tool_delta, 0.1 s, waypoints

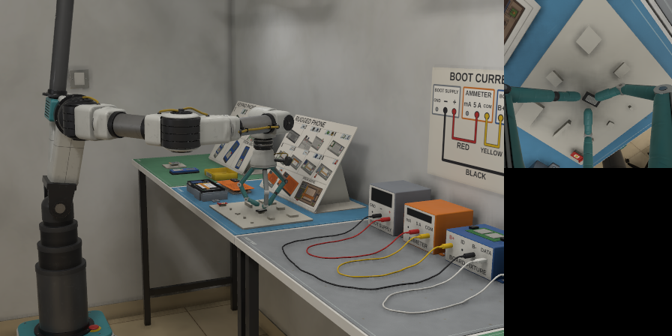R 34 512 1914, 0 100 0, -81 0 -59, 27, tips 0 -21 167, 17 10 167, -17 10 168. Base. Camera 518, 0 19 98, 100 0 0

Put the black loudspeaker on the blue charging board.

R499499508500500502501t500500500i501501500m500500500 B500500500
